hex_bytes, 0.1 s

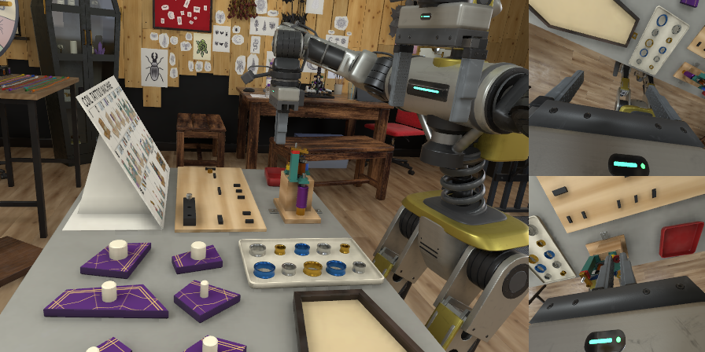R 52 213 978, 0 100 0, -15 0 99, 12. L 217 64 565, 0 100 0, -35 0 94, 110. Base. Camera 383, 2 30 95, 100 -7 0

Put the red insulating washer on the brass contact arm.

7B771A77E800800800FFC800800800800800800000800800800
